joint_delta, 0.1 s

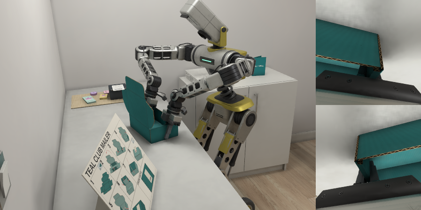R joints 95 31 -113 108 63 -68 90, 478 -107 836, 39 -3 -92, 7 100 0, 9. L joints 100 32 -122 105 67 -55 79, 493 127 820, 38 -3 -92, 8 100 0, 9. Torso joints 359. Base. Camera 1266 1288 1534, -50 -79 -37, -83 55 -5

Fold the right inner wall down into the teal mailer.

R484496496488492511495501 L496500498500487504507491 B500500500
